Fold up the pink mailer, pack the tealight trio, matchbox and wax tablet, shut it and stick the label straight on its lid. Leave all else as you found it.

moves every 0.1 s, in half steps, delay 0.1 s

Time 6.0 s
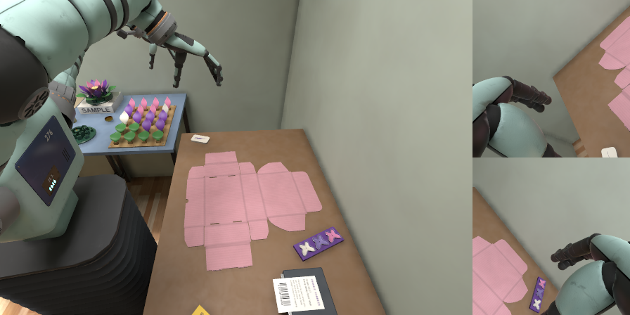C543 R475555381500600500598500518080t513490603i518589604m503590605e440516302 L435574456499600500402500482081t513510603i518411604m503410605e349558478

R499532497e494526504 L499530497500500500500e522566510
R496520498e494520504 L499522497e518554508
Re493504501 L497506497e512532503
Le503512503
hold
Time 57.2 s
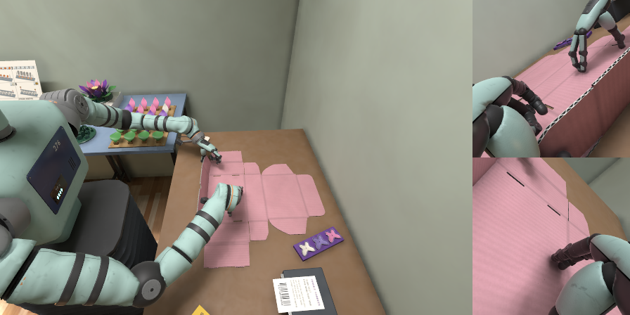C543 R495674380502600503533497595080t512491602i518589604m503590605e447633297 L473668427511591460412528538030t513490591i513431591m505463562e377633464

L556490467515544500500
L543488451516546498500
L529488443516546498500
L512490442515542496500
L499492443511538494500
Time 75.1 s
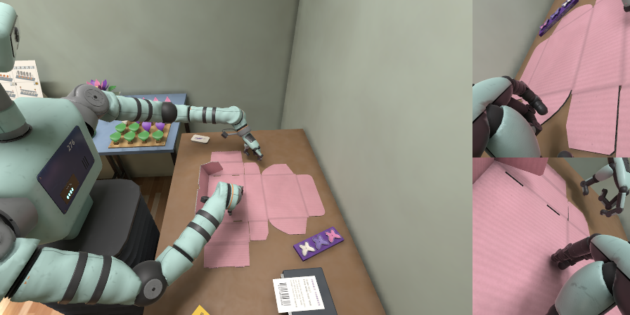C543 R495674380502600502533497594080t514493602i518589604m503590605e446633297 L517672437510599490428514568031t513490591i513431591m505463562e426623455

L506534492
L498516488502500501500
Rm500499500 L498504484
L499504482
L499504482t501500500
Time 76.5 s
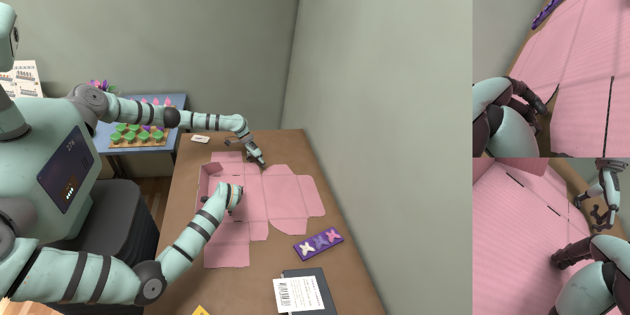C543 R495674380502600502533498594080t512493603i518589604m503590605e446633297 L518676433510599489428515568031t511490591i513431591m505463562e428624452

L500498491478500499500t506499500
Rt500502500 L498496495474500500500
R499500497 L497492497475498498500
L496488498478498499500
L497478497480500500500t504500500
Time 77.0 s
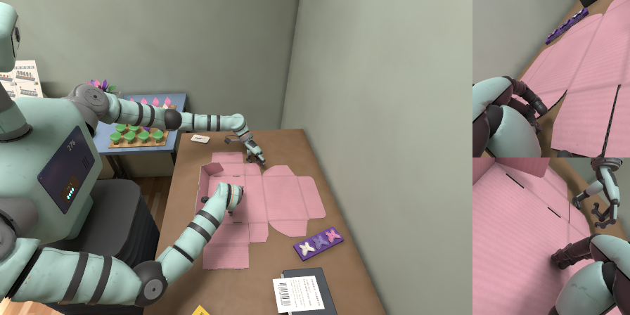C543 R495674380502600502533497594080t512492602i518589604m504590605e446633297 L519675433510595469428528563030t514490591i513431591m505463562e429625450

Rt501502501m500499501 L499470493481500498500
L498462488484500497500t502500500
L499456482487500499500t500500499
L499456473t497500500
L497458466
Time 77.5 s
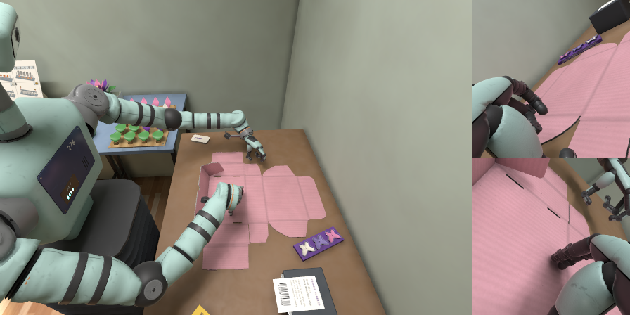C543 R495674380502600502533497594080t512493603i518589604m504590606e446633297 L519665429511590458428537559030t515489591i513431591m505463562e428625451

Rt502501500 L499470473
Rm500499500
Lt499500500
hold
Rt502501500
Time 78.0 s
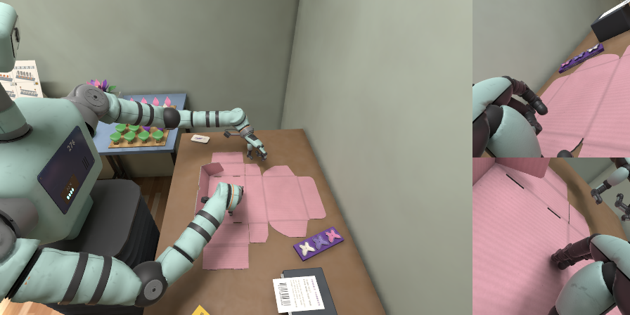C543 R495674380502600502533497595080t512493603i518589604m503590605e446633297 L519662426511590457428537559030t513490591i513431591m505463562e427625452

hold
L497496497
L495494496
Rt503501501m500498500 L495494496
hold
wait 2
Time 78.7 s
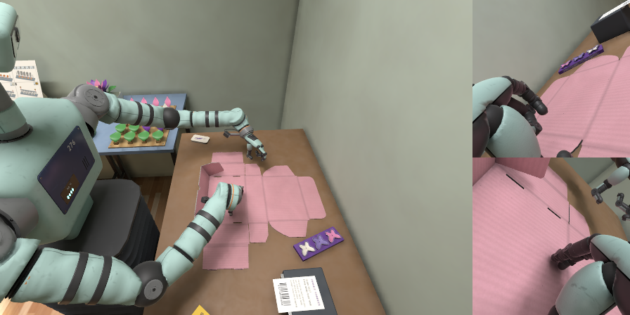C543 R495674380502600502532497595080t513492603i518589604m503589605e446633297 L518661425511590457428537559030t513490591i513431591m505463562e427625452

hold
hold
hold
Rt504501500
hold
hold
Rm499500500
hold
hold
hold
hold
hold
hold
Rm501500500
Rt504501500
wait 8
Rm500500501
L499498502
R496506498 L499510522517500501500
R498514499 L501528542537500501500
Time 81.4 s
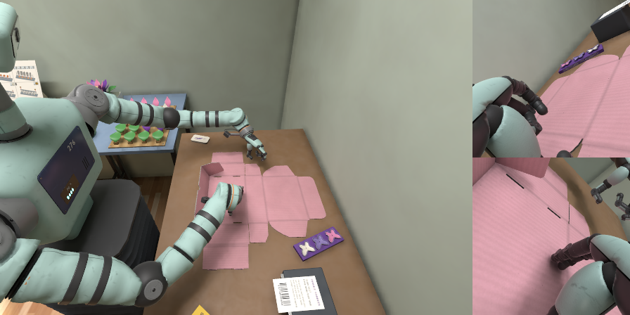C543 R495674380502600502532497595080t514493603i518589604m503589606e446633297 L519663427511592462428533561030t513490591i513431591m505463562e427624453

R498520499 L501550538544500499500
R497526497t502501500m500501500 L502562520543502501500
R497528497 L503542508528502501500
L503514503
hold
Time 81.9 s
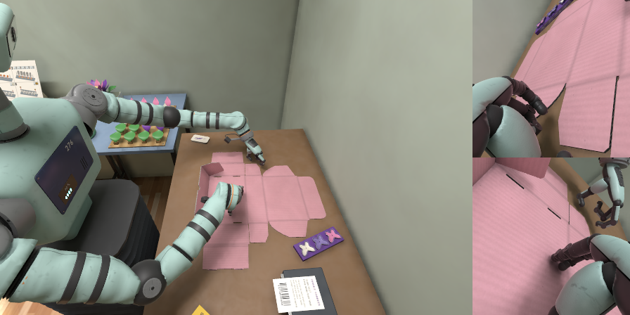C543 R495674380502600502533497594080t513491602i518589604m503589605e447633298 L519674434510599490429515569030t513490591i513431591m505463562e428624452

hold
Rm501502500
hold
Rm501503501 L503498499
L504500500
Rt502502500
Rm502503501
hold
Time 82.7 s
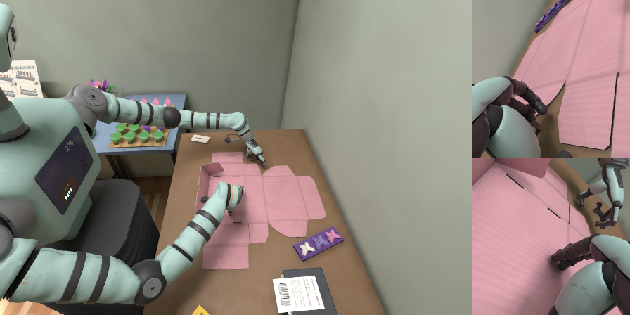C543 R495674380502600502533497594080t514491602i518589604m503589605e447633298 L519674434510599490429515569030t513490591i513431591m505463562e429624451

Rm502504501
hold
hold
Rt502502501
hold
Rt502503501
hold
Rm501505500
hold
Rt502502500
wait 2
L501510498502500501500
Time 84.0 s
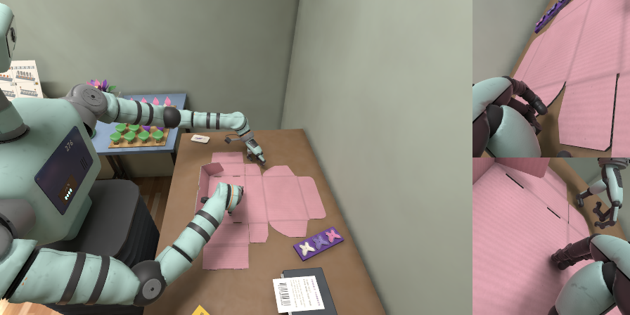C543 R495674380503600503533497594080t514492602i518589604m504589605e446633298 L519674434510599490429515569030t513490591i513431591m505463562e429624451

L500518496
L500512489
L502504486
Rm501505500 L502502486
L501502487t501501500
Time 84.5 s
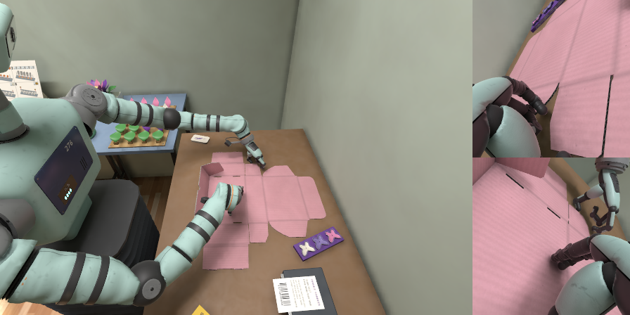C543 R495674380503600503533497594080t514492602i518589604m503589605e446633298 L519677432510599491428514569030t511490591i513431591m505463562e429625450

Rt502502501 L502502490500500500500t502500500
hold
Lt505499499
hold
Lt506498499
Rm502505499
L503502493497500501500t507498499
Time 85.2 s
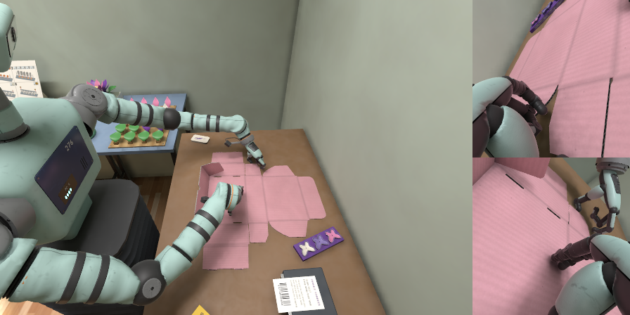C543 R495674380503600502533497594080t513491602i518589604m503590605e446633298 L519676431510599491429513569031t510491591i513431591m505463562e429625450

L502502490489500500500
Rm501503500 L502500490483498499500t507498499
Rm501502501 L501496492476498500500
L501494492474500500500t508498499
Rt503503500 L503490493477500499500
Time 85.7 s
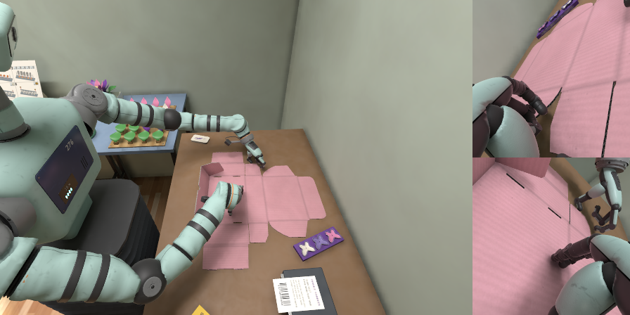C543 R495674381502600502533498594080t513491602i518589604m504592604e447633298 L519676431510597478429523566031t510490591i513431591m505463562e430625448

Rm500501501 L503484493478498499500t509498499
L502476490480498500500
L502470486482498501500t509498498
Rm500500501 L501464478485498500500
L502460470489498500500t510498498
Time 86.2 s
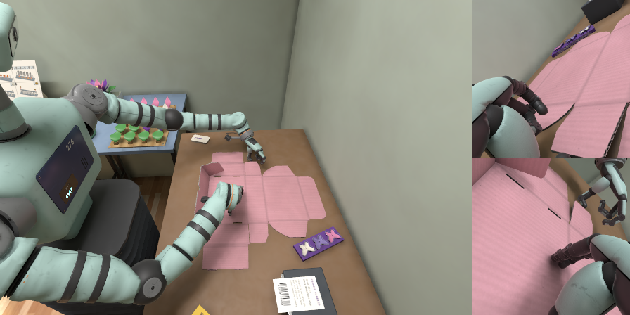C543 R495674381502600502533497595080t513490601i518589604m504591605e446633298 L519669431510591461429534561030t511490591i513431591m505463562e431624449

Rt503504501 L502462460e487502514
Rm500499501 L502472455e488502512
Rm500499502 L500490470t505502500
Rm500498502 Lt504504500
Rt503504501m500497502 Lt503506501
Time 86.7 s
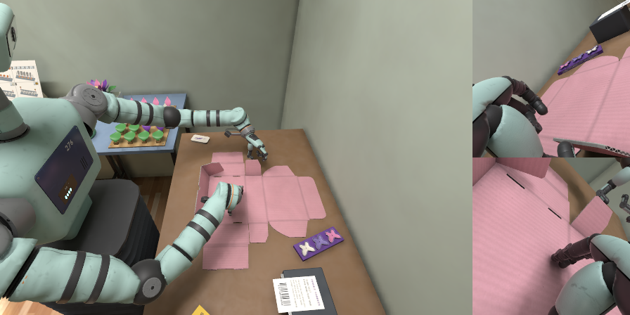C543 R495674380502600502533497595080t513491602i518589604m504592605e447633298 L519660424510590458429536560025t519485589i513431591m505463562e429624451

L500508496498500499500t502507501
Rm499496501 L500508496t501508501
Lt498505500
Rm499496501 Lt497503499
Rm499495501 Lt497501499
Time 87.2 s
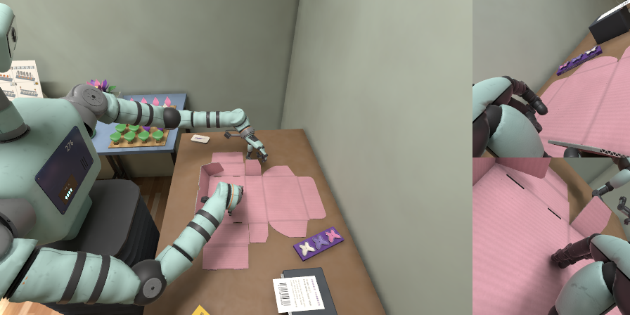C543 R495674381502600502532497595080t513491602i518589604m504592605e447633298 L519661423511590457429537560033t519493591i513431591m505463562e428624451

L502494486504500500500t497500499
L503486464513500501500t496499499
Rm500494502 L502492446519500502500t495499499
L501504437524500500500t496498499
Rt504504501 L502518435526500500500t497498499
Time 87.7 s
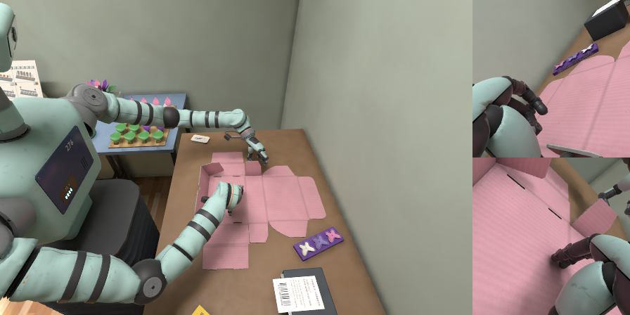C543 R495674381502600502532498595080t513491602i518589604m503591605e447633298 L519660415510594468429530563032t513492591i513431591m505463562e428624451

Rm500493502 L502530435526500500500
L501538442524500500500
L502544451522500501500
Rm500493502 L501534468515500500500t501500499
Rm500492503 L501514487t502500499
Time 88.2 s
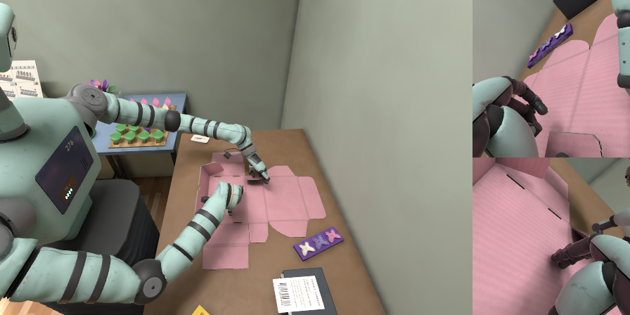C543 R495674381502600502532497595080t513490602i518589604m504591605e447633298 L520670401510599490429514568030t510490590i513431591m505463562e432625446

hold
Lt502501500
hold
Rm499491502
hold
L500502500t501501500
hold
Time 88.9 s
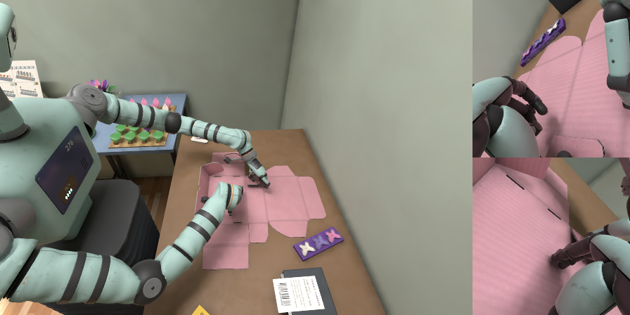C543 R495674381502600503532497595080t513491602i518589604m503591605e447633298 L520671400510599491429514569030t513490591i513431591m505463562e432626445

Rm500490502
hold
Rm500490501
Rt503504501
hold
Rm500490502 Lt500501499
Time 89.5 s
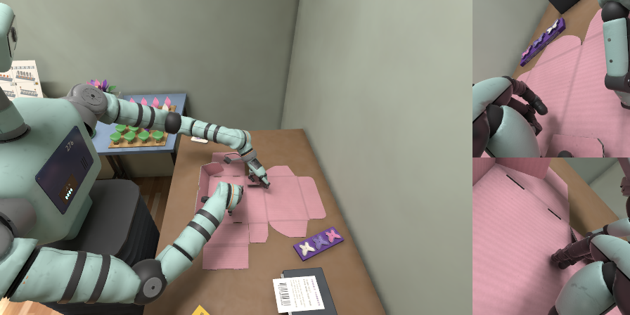C543 R495674381502600502532497595080t513490602i518589604m503590605e447633298 L520671400510599491429514569031t514490591i513431591m505463562e432626445

Rm500490502
Lt499501499
Rt504504500m500489502
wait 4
Rt504504501
Rt504505502m500488503 Lt500500499
L500498500
L499484513
Rt504506502m500488502 L500464530t500501500
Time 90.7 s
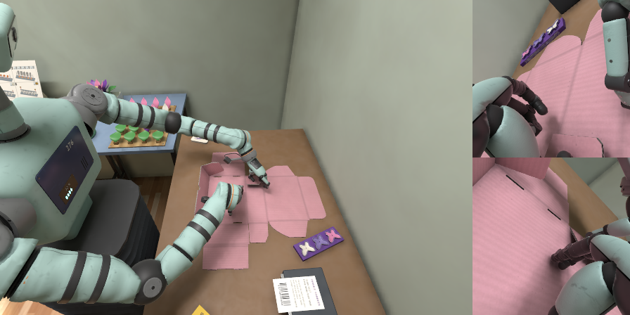C543 R495674381502600503532497595080t513490602i518589604m503590605e446633298 L519670401510599491429514569030t513490591i513431591m505463562e432625446

L501462544t500501500
L500470555
L501478559
L500484561
Rt504506501 L490470563
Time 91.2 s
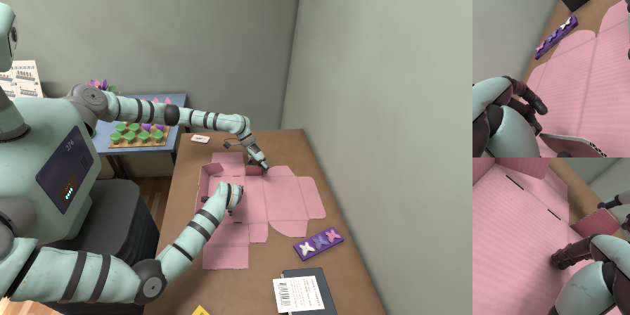C543 R495674381502600503532497595080t513490602i518589604m503590605e447633298 L519663417510599491429514569031t513490591i513431591m505463562e429621454

Rt504505501 L477448564
L458460571
L440490579
Rt503504500 L430508581
L430518581
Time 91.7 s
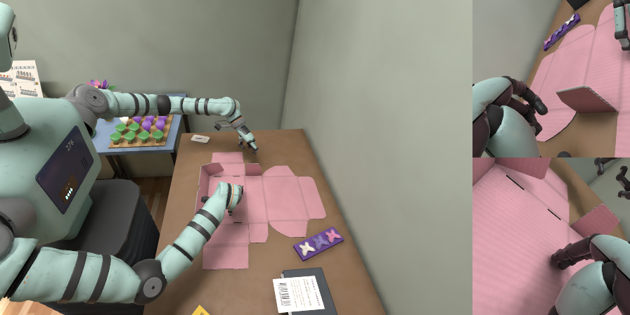C543 R495674381502600503532497595080t513490602i518589604m503590605e447633298 L506656438511599491428514568031t513490591i513431591m505463562e415617468

L432530577
L433542569
Rt504504501 L450566550
L474588530
Rm501487502 L491572511
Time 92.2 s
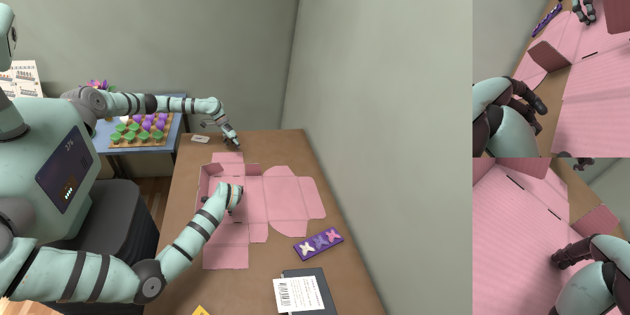C543 R495674381503600503532497595080t513490602i518589604m503590605e446633298 L491672454511599490429514569031t513490591i513431591m505463562e400622471

Rt504505501 L498540499
L500516491
L500504485
L501504483t501500500
Rt504505501 L503504484t502500500
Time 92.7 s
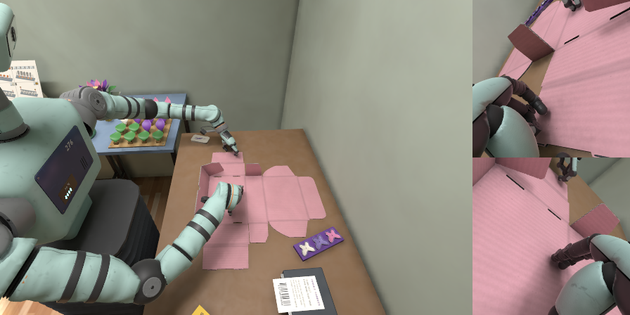C543 R495674381503600503532497595080t513490602i518589604m503590605e447633298 L490677452510599491429513569030t511490591i513431591m505463562e400624470

L501504487
hold
Rm501486502 Lt504500500
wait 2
Rt504506502 Lt505500500
L501504494497500501500
L501502492491500500500
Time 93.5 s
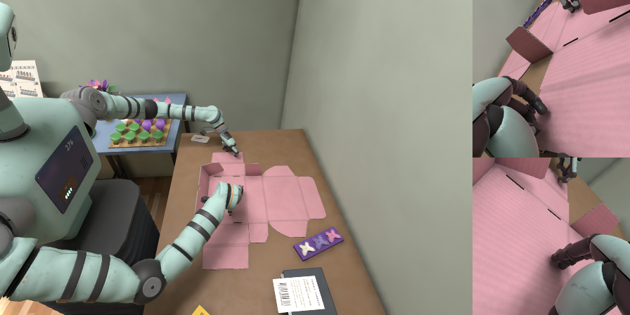C543 R495674381503600503532497595080t513490602i518589604m503590605e447633298 L490677452510599491429513569031t511490591i513431591m505463562e400624470

L502500490483500499500t506500500
R498526490 L502498490477500499500
L501496492474498500500t507499500
L501492494476498500500
Rt504506501 L501488494478500501500t508498499
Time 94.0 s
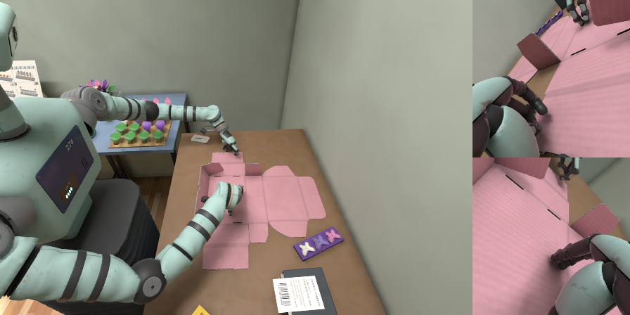C543 R495674381503600503532497595080t513489602i518589604m504589605e446633298 L490675451510596474429525566031t511491591i513431591m505463562e401627468

L501480492480500500500
L502470490483498499500
L502464481485498500500t507497499
L503460473487498501500
Rt504506501 L503460462t507497499
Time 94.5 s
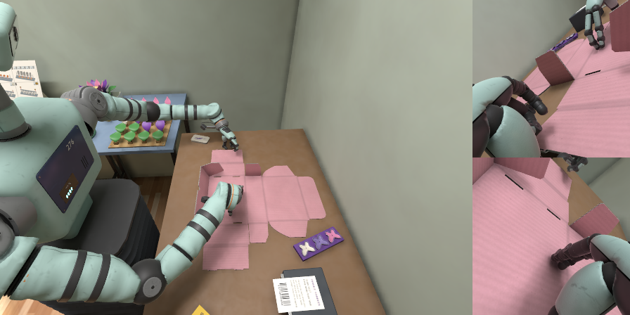C543 R495674381503600503532497595080t513489602i518589604m504589605e446633298 L490668450510591459429536561030t515490591i513431591m505463562e402626468

L502462466t498500500
Rt503505501m500487503 L499476478t495501500
hold
Lt497501500
Rm499487502
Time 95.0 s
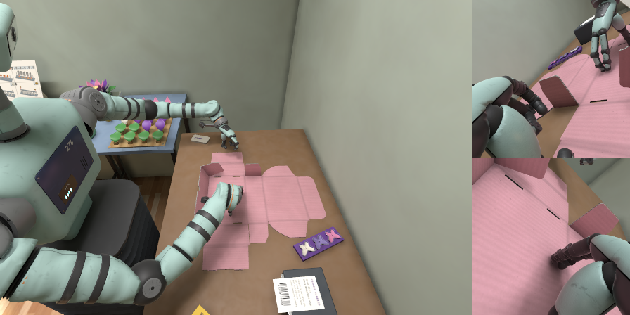C543 R495674381503600503532496595080t513490602i518589604m504590606e446633298 L490662444511590458429536560029t514489590i513431591m505463562e400625469

Rt503504501 L503498499
Rm499488502
L503498499
L503496499
Rt504504500
Rm500489501
hold
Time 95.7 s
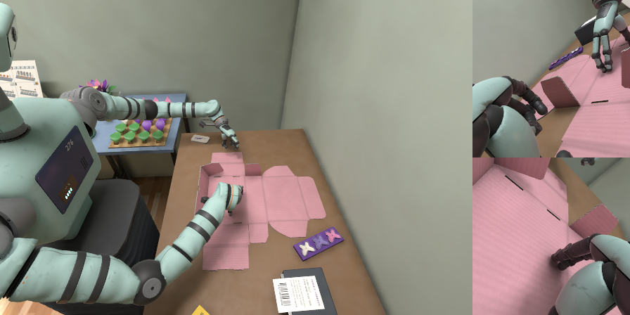C543 R495674381503600503532496595080t513489602i518589604m503589606e446633298 L491662444511590457429537560030t513490591i513431591m505463562e400625469

hold
Rt504505501
Rt504506502
Rm500489502
Rt504507502
hold
hold
Rm500490503
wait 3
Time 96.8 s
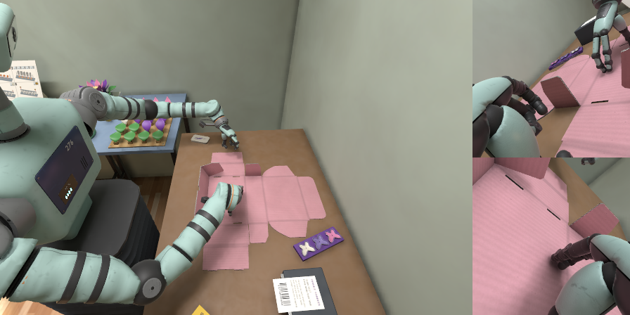C543 R495674381503600503532496595080t513490602i518589604m503589606e446633298 L491662444511590457429537560030t513490591i513431591m505463562e400625469

hold
Rm499489502
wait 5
Rm500490502
hold
hold
hold
Rm499490501
L501504507506500501500
R499530493 L501518533524500500500
R499532493 L499534548537500501500
L499554537543500501500
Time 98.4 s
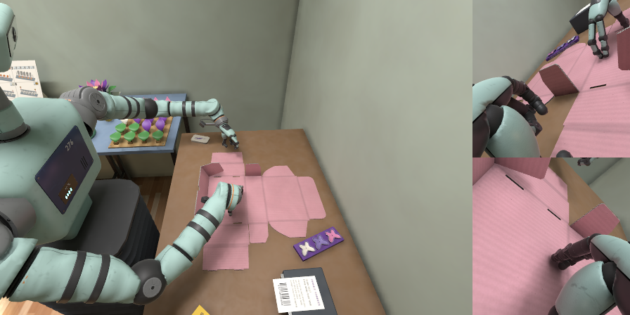C543 R495674381502600502532497595080t513489602i518589604m503589605e447633298 L490666451510595472429527565030t513490591i513431591m505463562e400623470

R499532493 L502562520541500500500
L502546505524502500500e501502498
L502526494
Rm500491503 L503510488
L503504484
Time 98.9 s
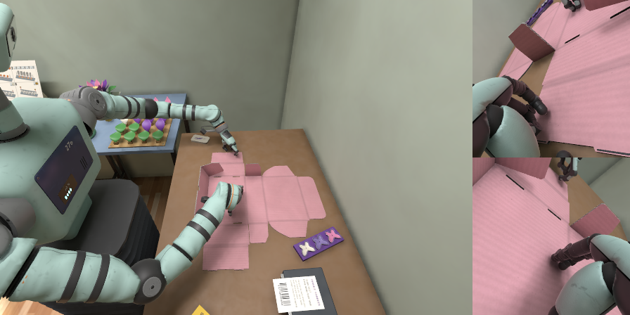C543 R495674381503600502532497595080t513489602i518589604m503589605e447633298 L490677453510599491429514569030t512489590i513431591m505463562e401624470

L503502484t501501500
L502502486
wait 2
Lt504500500
Rt504506501
L503504493t505500500
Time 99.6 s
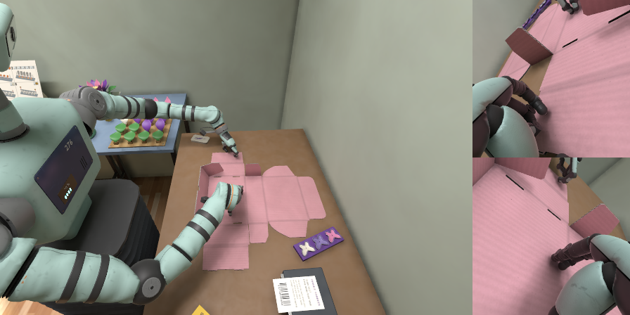C543 R495674381503600503532497595080t513489602i518589604m503589605e446633298 L490677451510599491429514570031t510490591i513431591m505463562e400624470

Rm501491502 L502504490
L502504490496498500500t506500500
Rm501491503 L504502491487498501500t507499500
L503500493478500501500
L503498493476500500500t508498500
L503496493476498500500
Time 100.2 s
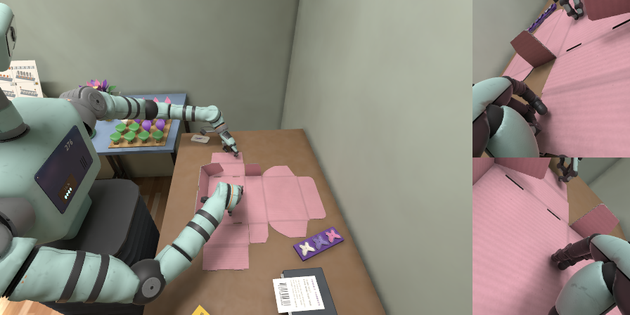C543 R495674381503600503532496595080t513489602i518589604m503589605e446633298 L490676451510598481429520568031t510491591i513431591m505463562e401625468

Rm501492502 L502492494476498500500
L502490494480498500500t509497499
Rm500492502 L503488493485498500500
L502488490489500500500t510497498
Rt504507502m500493502 L502492490494500499500t509497498
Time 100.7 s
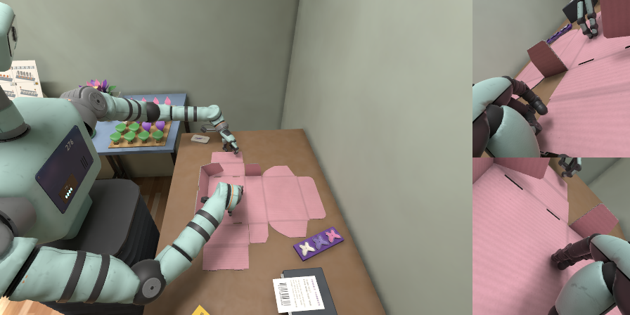C543 R495674381503600503532496595080t513489602i518589604m504589605e446633298 L490673451510593465429531563031t511491591i513431591m505463562e402627467

hold
Lt509498499
Rt504508502m500494502
hold
Lt509498498
Rm500495502 L504492486494498499500
L504482486487498499500t510498498
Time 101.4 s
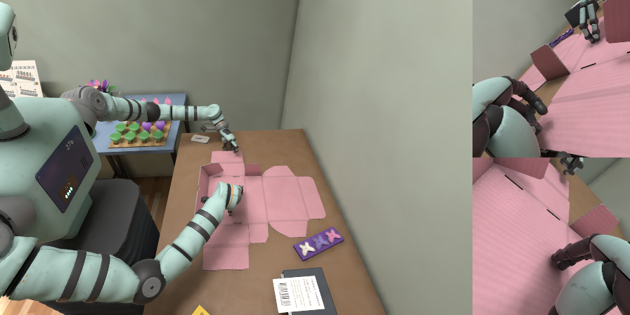C543 R495674381503600503532496595080t513488602i518589604m504588605e446633298 L490673451510593464430532563030t512490591i513431591m505463562e403626467

L503476482487498501500
L503474477488498502500
Rm500496502 L503474473491498500500t508500499
L503476468
L502480466
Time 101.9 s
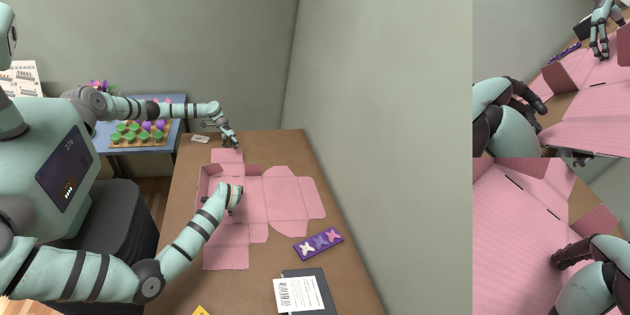C543 R495674381503600503532496595080t513489602i518589604m503589605e446633298 L490665449510589457430537560028t515488590i513431591m505463562e402625469

L503484464t506502499
Rm500496502 L501492472
Rt504506501 Lt504504500
L501508492t503505500
Lt503506500
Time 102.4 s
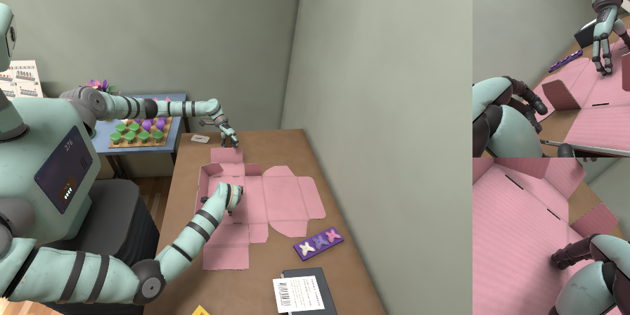C543 R495674381503600503532497595080t513490602i518589604m504590605e446633298 L490660444510589456429538560027t517487590i513431591m505463562e401624470

Lt502506500
Rt504505501 Lt501506500
Lt501506500
Lt501506500
Rt504505501
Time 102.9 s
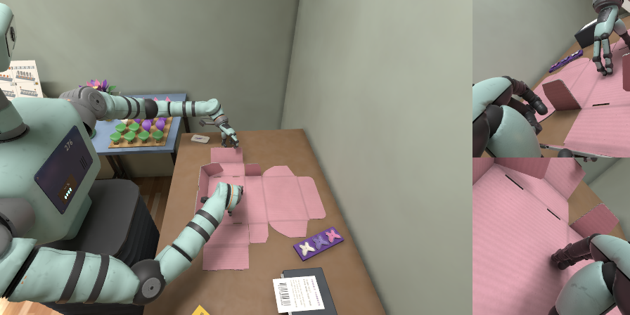C543 R495674381503600503532497595080t513490602i518589604m503590605e446633298 L490660444510589456429538560031t514490591i513431591m505463562e401624470

Lt502504499
Lt503503499
Lt504502499
hold
Rt504504501 L501508492t504501499
